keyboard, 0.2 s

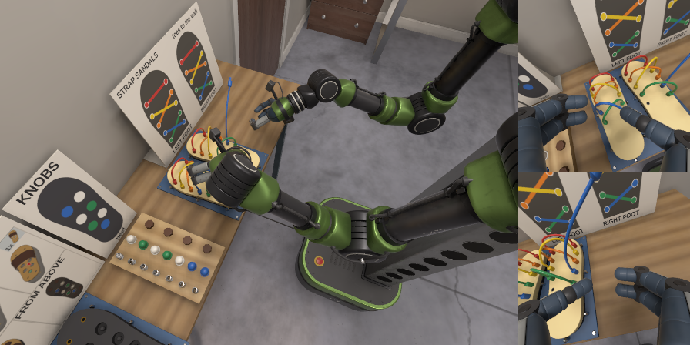R 4 663 571, -69 67 27, 49 16 86, 27, tips 0 -22 129, 12 22 131, -12 22 130. L -117 596 356, -61 70 39, 71 25 66, 40, tips 0 29 129, 12 -28 130, -12 -28 130. Base. Camera 1586, 3 87 49, 100 -3 0

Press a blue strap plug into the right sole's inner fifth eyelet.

R> d15 r7 w27 k9 q5 l1 L> d2 f5 w20 k10 e7 j9
